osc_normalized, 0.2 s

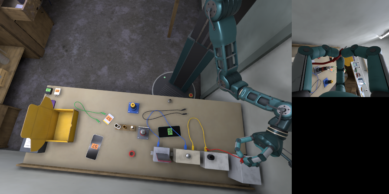R 519 402 493, 93 -33 -15, -20 -82 54, 8, tips 0 -12 136, 10 6 136, -12 7 135. Base. Camera 688 71 1072, -24 -17 -95, -61 80 1

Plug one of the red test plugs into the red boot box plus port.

[-0.078, 0.045, 0.008, -0.005, -0.031, 0.012, 1.00, 0.000, 0.000, 0.000, 0.000, 0.000, 0.000, -0.003, 0.006, 0.007, 0.000, 0.000, 0.000]
